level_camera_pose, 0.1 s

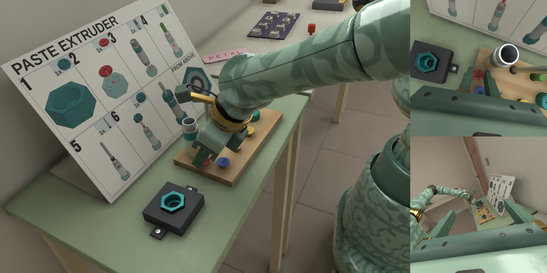R 249 151 926, -66 7 -75, -73 16 66, 110. L -47 436 474, -43 88 21, 45 0 90, 25. Base. Camera 478, -6 63 77, 100 9 0
R562538481434507425427516566110 L488609368457588521545500590025 B500500500

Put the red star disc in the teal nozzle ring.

L486605364454588514530500595023
